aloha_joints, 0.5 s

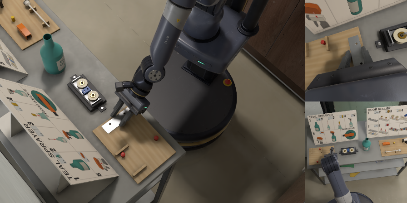R joints -3 43 106 -127 12 140, 567 -7 804, 61 -13 -78, -21 -98 0, 35. Torso joints 444. Camera 985 327 1917, -43 -22 -88, -59 81 8
[-0.059, 0.756, 1.859, -2.218, 0.212, 2.441, 0.32, 0.444]

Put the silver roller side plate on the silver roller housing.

[-0.069, 0.676, 1.855, -1.722, 0.229, 2.011, 0.22, 0.444]
